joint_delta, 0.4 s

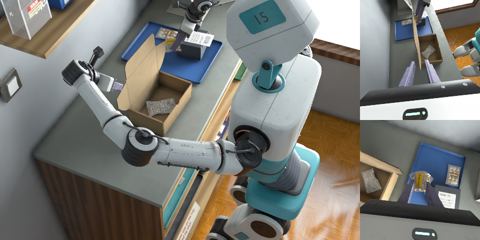R joints 120 59 -118 105 -90 63 34, 547 -292 985, 41 8 -91, 21 -98 0, 40. L joints 116 36 -105 63 -36 82 -64, 560 134 1132, 0 -63 -78, -100 0 0, 34. Torso joints 341. Base. Camera -165 1031 2309, 30 -56 -77, -89 -46 -1

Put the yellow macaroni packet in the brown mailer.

R498367514564461518757499 L500501499502499498500500 T501 B500500500
